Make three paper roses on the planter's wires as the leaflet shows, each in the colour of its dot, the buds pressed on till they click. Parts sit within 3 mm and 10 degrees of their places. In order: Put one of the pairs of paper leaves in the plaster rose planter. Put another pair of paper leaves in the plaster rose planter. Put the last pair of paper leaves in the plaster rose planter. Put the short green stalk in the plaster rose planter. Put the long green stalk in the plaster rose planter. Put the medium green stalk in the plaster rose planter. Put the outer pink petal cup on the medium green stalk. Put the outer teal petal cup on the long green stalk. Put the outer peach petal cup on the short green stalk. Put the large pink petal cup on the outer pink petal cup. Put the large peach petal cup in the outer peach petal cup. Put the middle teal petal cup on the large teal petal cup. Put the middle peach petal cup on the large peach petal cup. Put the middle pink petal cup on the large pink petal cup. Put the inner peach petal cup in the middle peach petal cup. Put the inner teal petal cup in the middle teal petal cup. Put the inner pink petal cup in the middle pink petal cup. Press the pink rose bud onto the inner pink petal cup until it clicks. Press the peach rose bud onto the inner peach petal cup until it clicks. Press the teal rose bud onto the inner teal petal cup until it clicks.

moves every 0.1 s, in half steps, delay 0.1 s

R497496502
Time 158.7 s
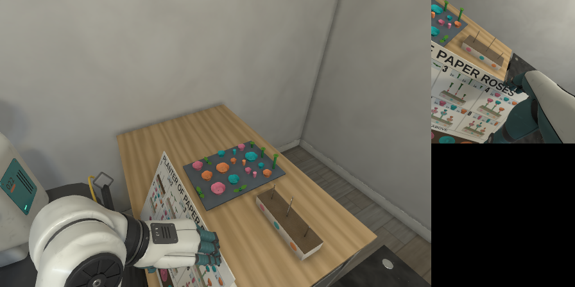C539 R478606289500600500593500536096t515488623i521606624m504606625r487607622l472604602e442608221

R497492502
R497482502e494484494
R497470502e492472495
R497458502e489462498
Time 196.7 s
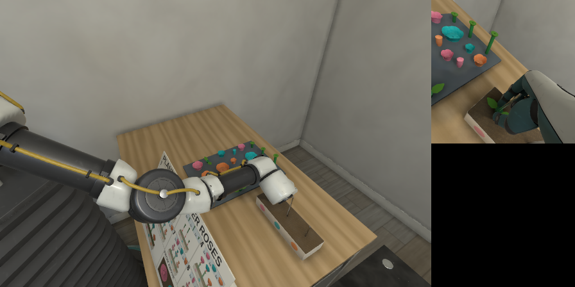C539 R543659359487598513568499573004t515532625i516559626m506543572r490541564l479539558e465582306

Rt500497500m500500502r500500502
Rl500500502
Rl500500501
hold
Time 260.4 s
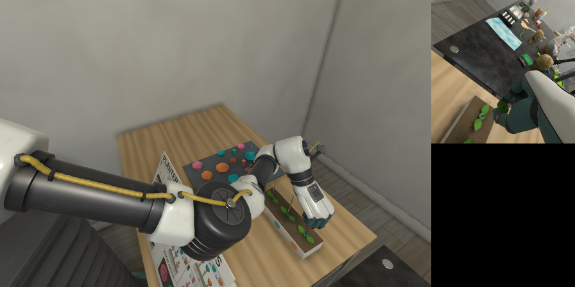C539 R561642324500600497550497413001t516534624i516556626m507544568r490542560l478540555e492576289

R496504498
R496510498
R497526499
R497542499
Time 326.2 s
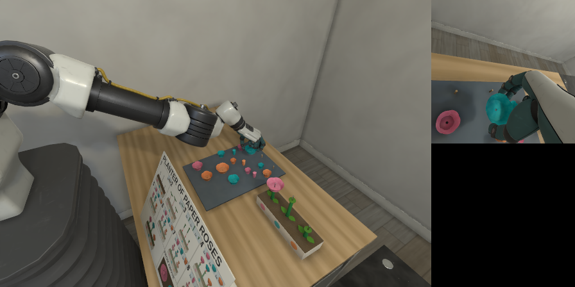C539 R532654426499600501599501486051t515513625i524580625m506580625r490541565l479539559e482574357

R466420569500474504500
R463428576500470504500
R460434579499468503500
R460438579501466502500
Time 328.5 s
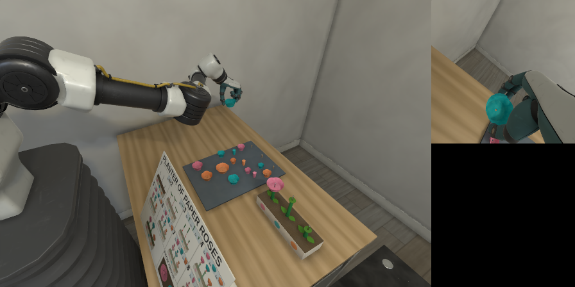C539 R511619469499600500585501552051t515513625i524580625m506580625r490541565l479539559e477570374

hold
B501501498
B503503491
B505505481
B508508470
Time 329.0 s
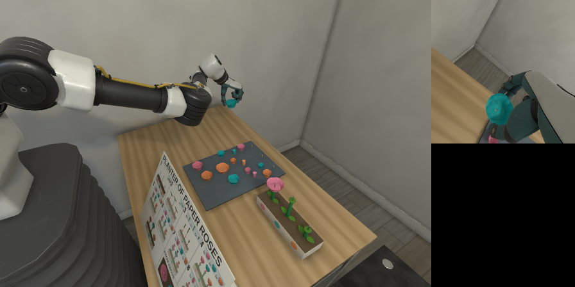C539 R513619467499600500586501550051t515513625i524580625m506580625r490541565l479539559e477569373

B511511461
B514513452
B516515444
B518517436
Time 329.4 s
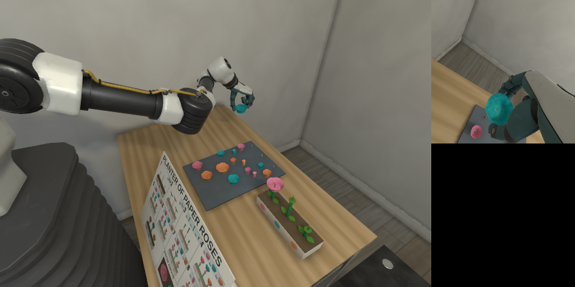C539 R524619451499600500592500539051t515513625i524580625m506580625r490541565l479539559e477569364

B520519430
B522520427
B523521422
B524521420
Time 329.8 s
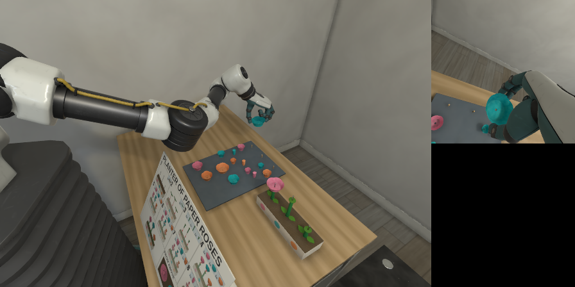C539 R539619422499600500598501519051t515513625i524580625m506580625r490541565l479539559e475569347

B524521418
B524521419
B523521422
B522520423
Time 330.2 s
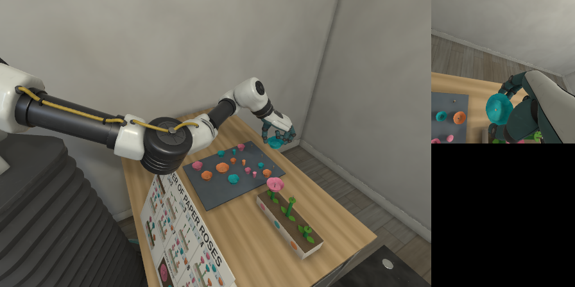C539 R548619385499600500600501495051t515513625i524580625m506580625r490541565l479539559e468569329

B520519428
B519518434
B517516442
B515513449
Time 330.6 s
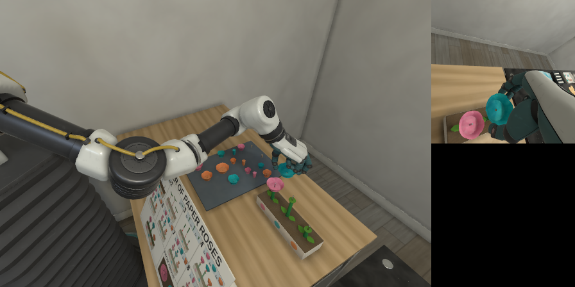C539 R548619353500600501597501474051t515513625i524580625m506580625r490541565l479539559e458569313

B512511457
B510509465
B507507476
B504504486
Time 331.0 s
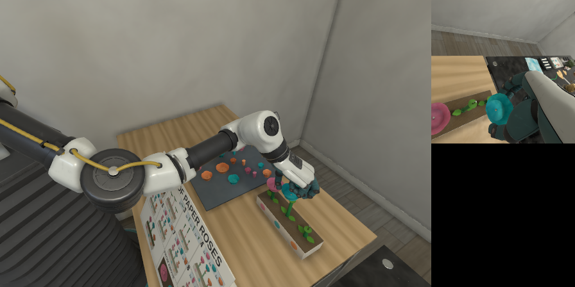C539 R546619334500600501593501463051t515513625i524580625m506580625r490541565l479539559e450570305

hold
hold
hold
hold
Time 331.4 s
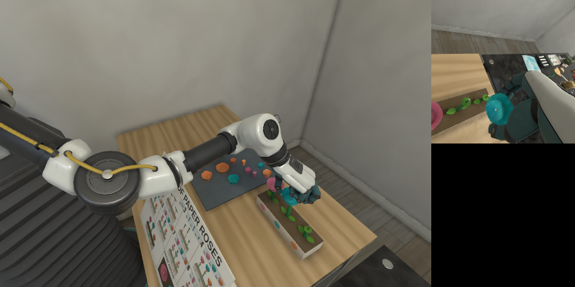C539 R546619332500600500592501461051t515513625i524580625m506580625r490541565l479539559e449570304

hold
R500494507500496500500
R505494511500492500500
R512494523500486500500
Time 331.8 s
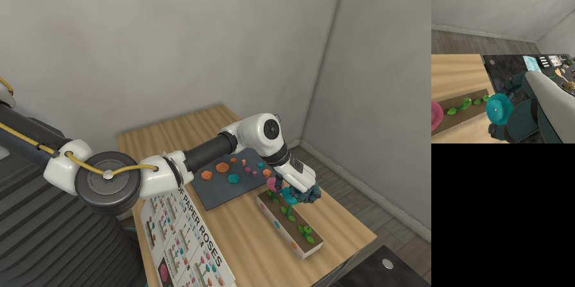C539 R546619333499600500593501463051t515513625i524580625m506580625r490541565l479539559e449570304

R519492533499480498500
R522496538499478498500
R521500537499478498500
R514506529499482498500
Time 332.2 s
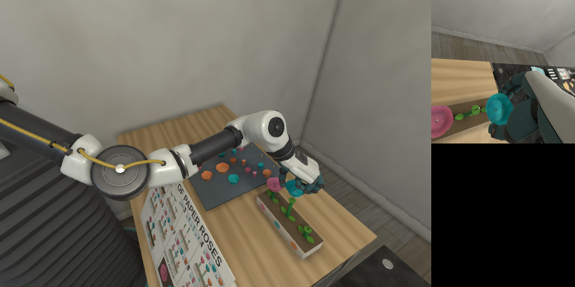C539 R551619339500600500597500476051t515513625i524580625m506580625r490541565l479539559e450572313

R505510518499490498500
R500512507500496500500
R498508501
hold
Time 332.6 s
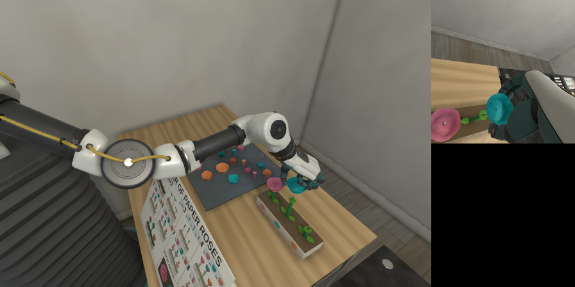C539 R553621343500600500599500483051t515513625i524580625m506580625r490541565l479539559e451574320

hold
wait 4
R494496499
hold
hold
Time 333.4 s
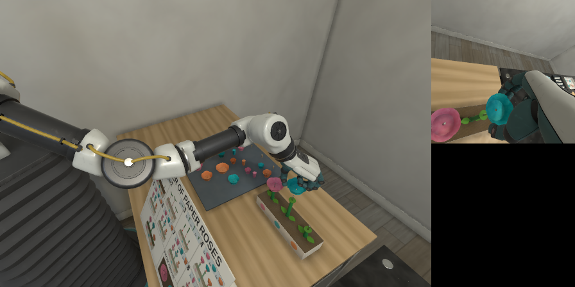C539 R553622342500600500599500483051t515513625i524580625m506580625r490541565l479539559e450574320

hold
R494504502
R492514505
R492526505
R492528503
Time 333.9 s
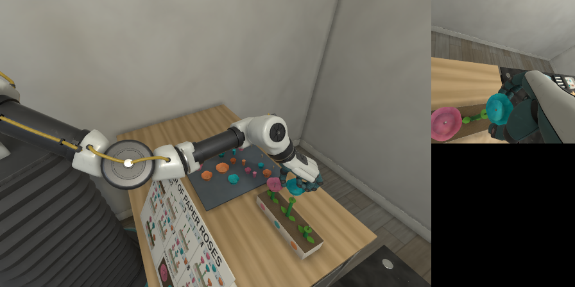C539 R552624343500600500599500483051t515513625i524580625m506580625r490541565l479539559e450575321

R494522499
R498510497
R498504497
R499502498
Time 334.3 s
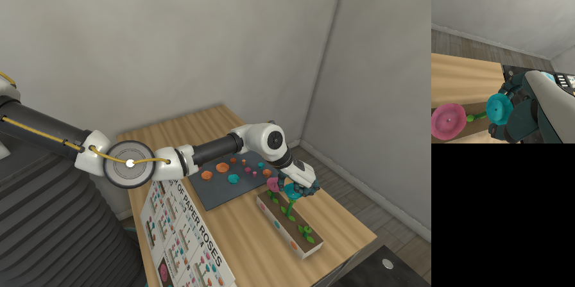C539 R552629343500600500599500483051t515513625i524580625m506580625r490541565l479539559e449576323

R496502498
R496504500
R496512500
R496518500
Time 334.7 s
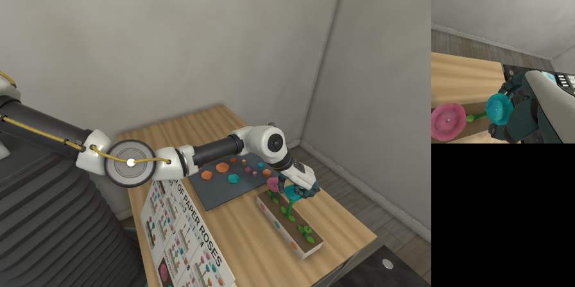C539 R552630343500600500599500483051t515513625i524580625m506580625r490541565l479539559e449576324

R494516499
R494508499
R497500499
hold
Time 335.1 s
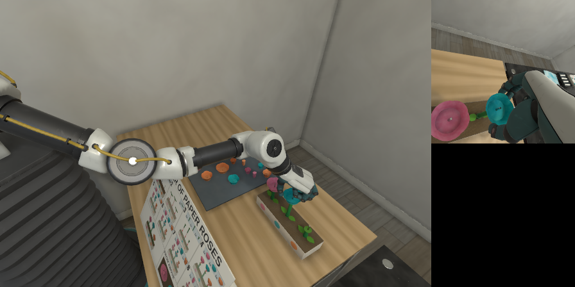C539 R552634343500600500599500483051t515513625i524580625m506580625r490541565l479539559e449577326

hold
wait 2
Rt500499500
Rt500498500i500502500m500502500
Rt500495500i500505500m500505500
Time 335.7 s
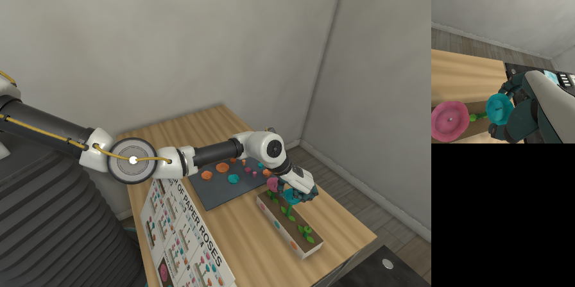C539 R552635343500600500599500483052t515513625i524580625m506580625r490541565l479539559e449577326

Rt500494500i500508500m500507500
Rt500495500r500500501
Ri500503500m500503500l500500501
hold
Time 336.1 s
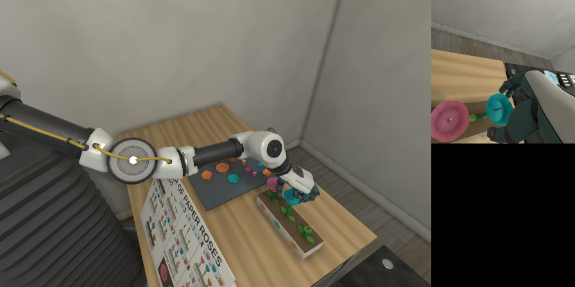C539 R552635343500600500599500483065t515507625i524587625m506586625r490541565l479539559e449577326

R494488499
R496478500r500499500
R496460505
R498444515498502501500
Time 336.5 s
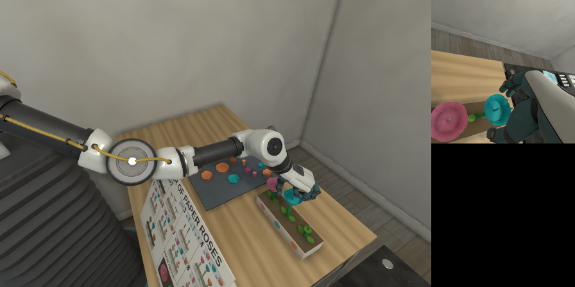C539 R552632343500600500599500483066t515506625i524588626m506587625r490540566l479539560e449577325

R491438539497504502500
R478442570496506505500
R463458595495508508500
R453474601494510509500
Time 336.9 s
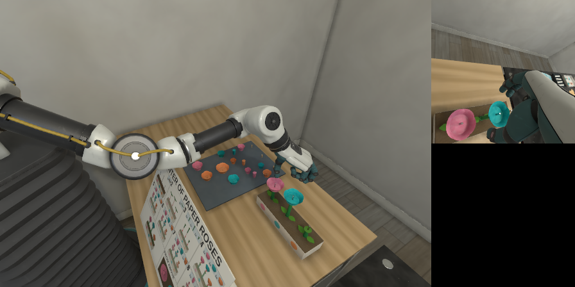C539 R550621353497600498598502479066t515506625i524588626m506587625r490540566l479539560e450576329

R445486601494510506500
R442494598495508503500
R437500594496508500500
R433502592497508499500
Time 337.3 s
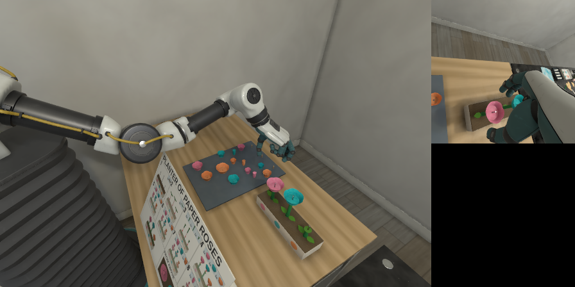C539 R539619374493600494596505473066t515506625i524588626m506587625r490540566l479539560e447578344

R431508589498506497500
R428512588498506497500
R426522585498506494500
R424530579500506493500
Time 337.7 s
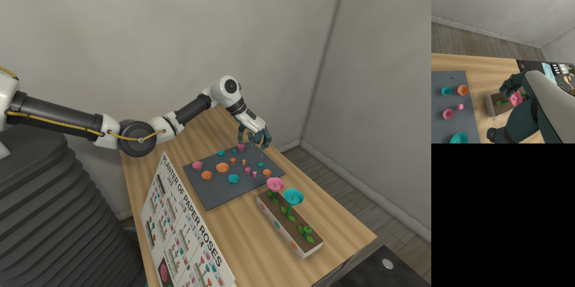C539 R525622393495600492595502468066t515506625i524588626m506587625r490540566l479539560e438584357

R422544568501504494500
R425556557504502495500
R430572539506502494500
R438586522507500496500
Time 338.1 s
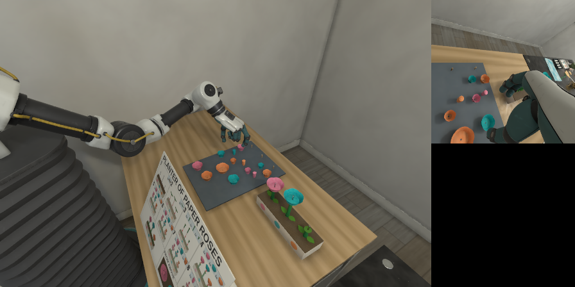C539 R510632407500600494594498465066t515506625i524588626m506587625r490540566l479539560e427590365

R449592509507498500500
R462586496506498501500
R472570489506498501500
R482550490
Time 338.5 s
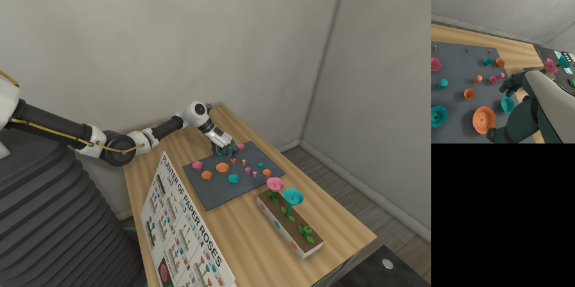C539 R500651408500600498594499466066t515506625i524588626m506587625r490540566l479539560e418597363

R489532493503500501500
R493518497
R497508499
R497500499
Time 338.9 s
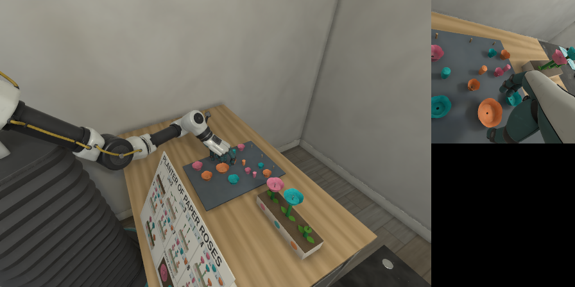C539 R498658407500600500594500466066t515506625i524588626m506587625r490540566l479539560e416599361

hold
R497496499
hold
R499500498
R499506498
R499516498
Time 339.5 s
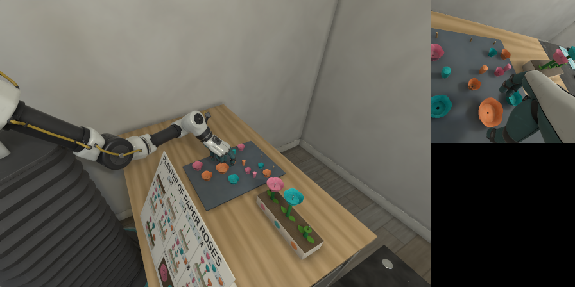C539 R498659407500600500594500466066t515506625i524588626m506587625r490540566l479539560e416599361

R497526499
R497528499
R497522499
R498514497
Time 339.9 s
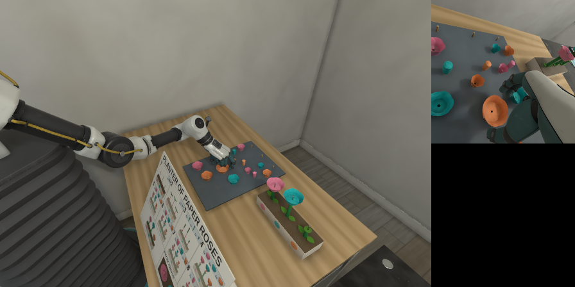C539 R498664407500600500594500466066t515506625i524588626m506587625r490540566l479539560e416598363

R499508498
R499502498
R497498499
hold
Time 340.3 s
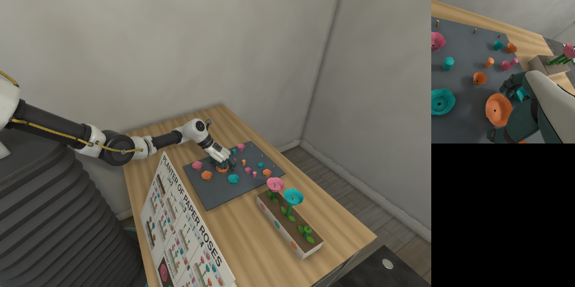C539 R499667407500600500594500466066t515506625i524588626m506587625r490540566l479539560e417598363

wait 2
Rt500505500i500495500m500495500
hold
Ri500495500m500495500
Rt499500500i499500500m500499500
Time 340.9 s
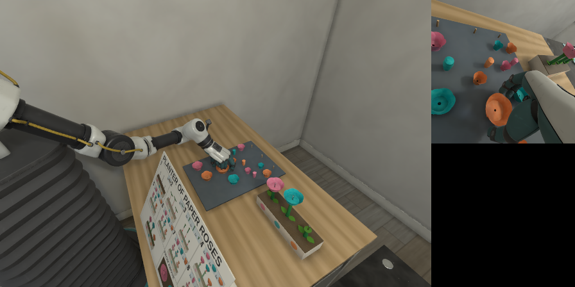C539 R498667407500600500594500466059t515510625i524584626m506583625r490540566l479539560e416598363

Rt500503500i499498500m500498500r500500499l500500499
Ri500498500r499500500l501500500
Rr500500499l500500499
Rt500503500i500498500m500498500r500501498l500500498
Rm500497500
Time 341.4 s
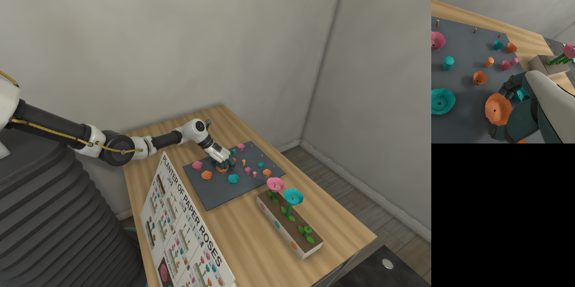C539 R498667407500600500594500466053t515513625i524581626m506581625r490540565l479539559e416598363

Ri500498500r500501498l500501498
Rt500503500r500500498
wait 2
Rt500502500m500499500
Rt500501500r500500501
R500496500l501499501
Rr500500502
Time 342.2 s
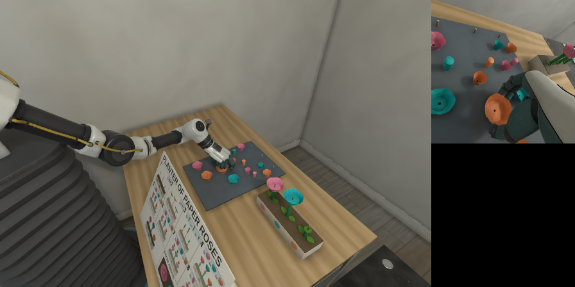C539 R498667407500600500594500466052t515513625i524580626m506580625r490541562l478540556e416598363

Rl500500501
Rt500501500l500500501
hold
Rr500500501
R497486499
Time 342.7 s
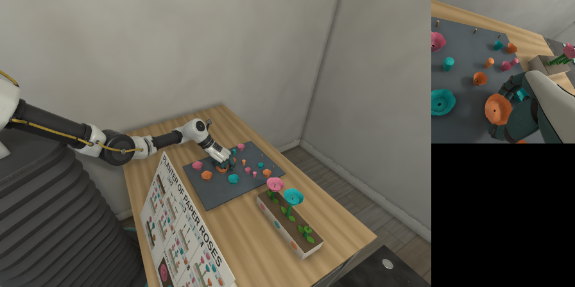C539 R499667407500600500594500466052t515513625i524579626m506579625r490541564l479539558e417598364

R497474499
R496450498
R496430498
R497410499
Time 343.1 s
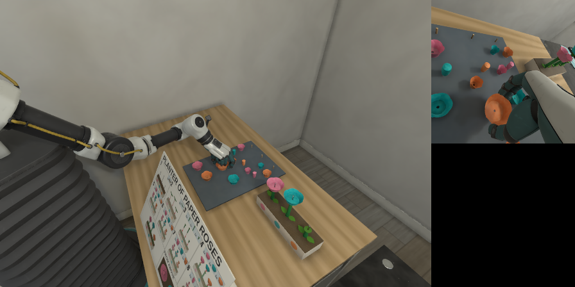C539 R499660407500600500594500466052t515513625i524579626m506579625r490540565l479539558e416599362

R497400499l500500501
R497402499
R497416499
R500436500
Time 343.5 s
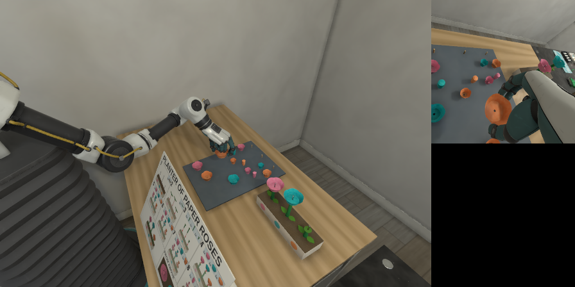C539 R499641407500600500594500466052t515513625i524579626m506579625r490541565l479539559e417600359

R500456500
R497472499
R497480499
hold
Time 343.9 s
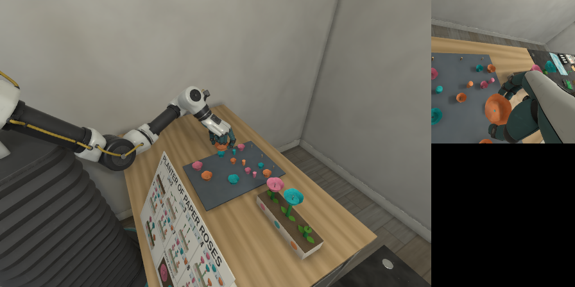C539 R499633407500600500594500466052t515513625i524579626m506579625r490541565l478539559e418599359

hold
hold
B498498504
B494491517
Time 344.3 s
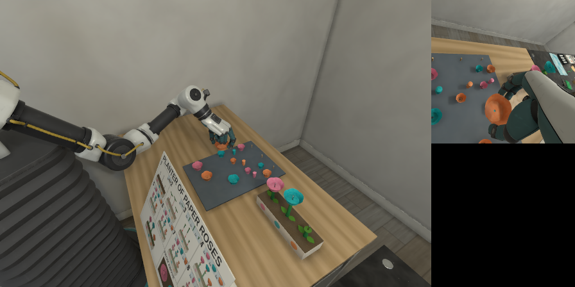C539 R499633407500600500594500466052t515513625i524579626m506579625r490541565l478539559e418599359

B488482533
B483476544
B482474547
B484477542
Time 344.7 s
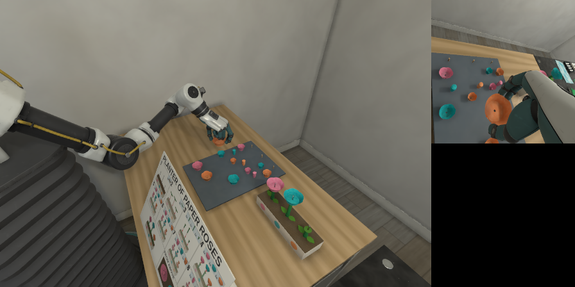C539 R496633414500600500597500476052t515513625i524579626m506579625r490541565l478539559e421599358

B489484529
hold
hold
hold
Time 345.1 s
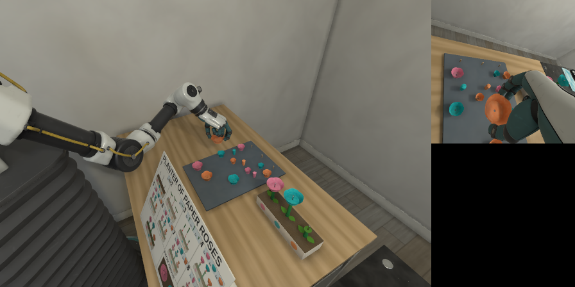C539 R495633418500600500599500483052t515513625i524579626m506579625r490541565l478539559e423599358

hold
hold
hold
hold
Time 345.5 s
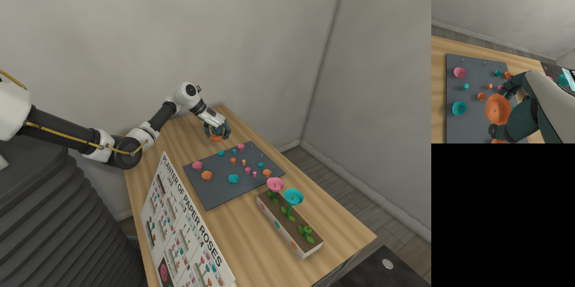C539 R494633419500600500599500483052t515513625i524579626m506579625r490541565l478539559e423599358

hold
hold
hold
hold
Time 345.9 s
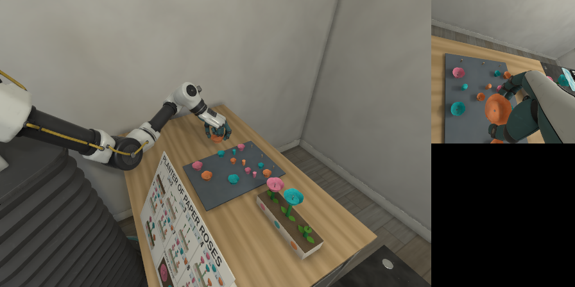C539 R494633419500600500599500483052t515513625i524579626m506579625r490541565l478539559e423599358

R503490501497502499500
R513482501494506502500
R532466499489512505500
R551456491486516509500
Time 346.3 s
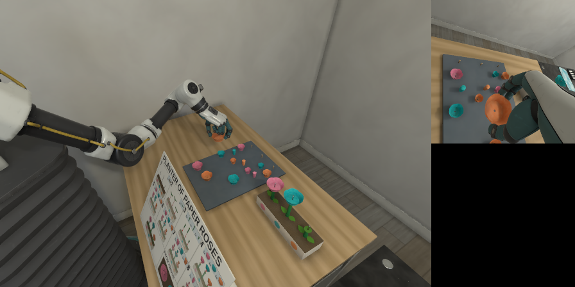C539 R496631419499600497598500480052t515513625i524579626m506579625r490541565l478539559e424597360

R571454474489516509500
R583460452494512509500
R585472432499508506500
R581482423504506502500
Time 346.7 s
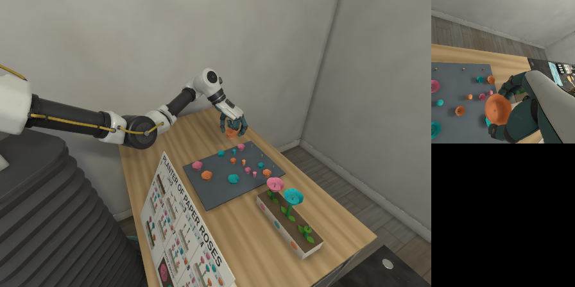C539 R512623412492599490595505470052t515513625i524579626m506579625r490541565l478539559e436586366

R574492415504502500500
R569494411505500497500
R563498408504498495500
R560498408504498495500
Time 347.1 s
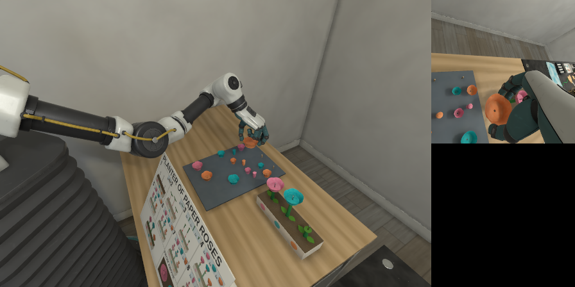C539 R528622395492599494595506469052t515513625i524579626m506579625r490541565l478539559e447584354

R561498405504498495500
R558498404502498496500
R555496404502496496500
R553496400502496496500
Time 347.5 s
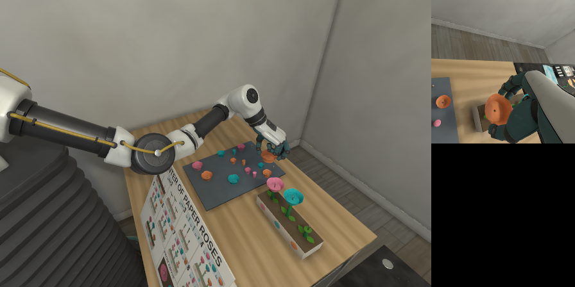C539 R541623375495600496595504471052t515513625i524579626m506579625r490541565l478539559e455582336

R551494397501496497500
R547494399501496497500
R545494398
R544494397500496496500
